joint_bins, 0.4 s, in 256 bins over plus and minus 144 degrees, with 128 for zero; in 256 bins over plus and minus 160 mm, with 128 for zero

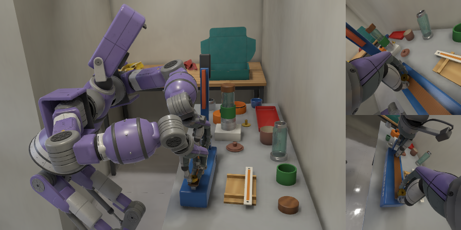R joints 129 64 -86 88 119 -72 -48, 546 -265 103, 0 0 -100, 34 94 0, 19, tips 15 29 124, 24 64 126, 6 64 125, -10 43 56. L joints 141 -11 -102 66 90 -115 146, 525 -66 102, 0 1 -100, -26 -96 -1, 19, tips 15 -28 124, 24 -62 126, 5 -63 125, -10 -43 55. Torso joints 297. Base. Camera 828 -1175 682, -32 87 -37, 95 32 -6

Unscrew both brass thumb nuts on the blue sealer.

130 133 125 139 114 137 158 65 128 120 130 129 134 129 128 133 129 128 128 128 128 135 130 143 119 135 114 66 128 136 129 129 122 129 128 122 130 128 128 128 128 128 128 128
